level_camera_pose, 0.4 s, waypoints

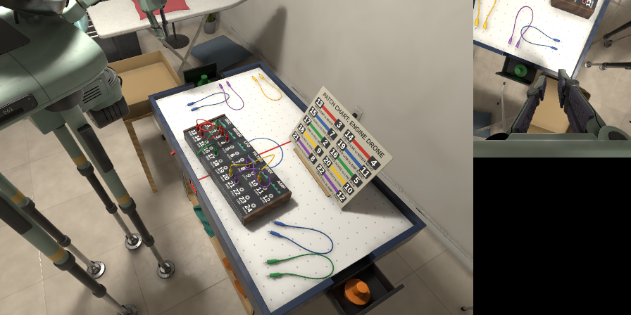R -285 607 1112, 20 96 -18, -66 0 -76, 21. Base. Camera 1660, 0 78 63, 100 0 0
R429652528520596482434500424021 B500500500

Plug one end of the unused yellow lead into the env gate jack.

B506511500
